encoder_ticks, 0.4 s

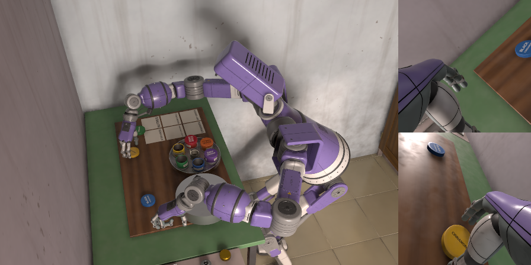R joints 112 34 -73 49 105 -68 -52, 679 -208 36, 0 0 -100, 49 87 0, 74, tips 15 2 125, 24 91 126, 6 91 125, -10 40 66. L joints 129 71 -89 107 76 -62 30, 559 301 117, 0 0 -100, -99 17 0, 79, tips 15 1 125, 24 -93 126, 6 -94 126, -10 -40 66. Torso joints 327. Base. Camera 572 1262 1396, -10 -74 -67, -98 18 -5
3325,2436,1216,2606,3237,1277,1454,74,15,2,125,24,91,126,6,91,125,-10,40,66,3510,2859,1035,3265,2916,1338,2384,79,15,1,125,24,-93,126,6,-94,126,-10,-40,66,327,0,0,2048

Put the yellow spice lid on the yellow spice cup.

3308,2441,1219,2619,3230,1295,1453,38,15,18,125,24,74,126,6,73,125,-10,40,66,3510,2859,1035,3265,2916,1338,2384,79,15,1,125,24,-93,126,6,-94,126,-10,-40,66,327,0,0,2048
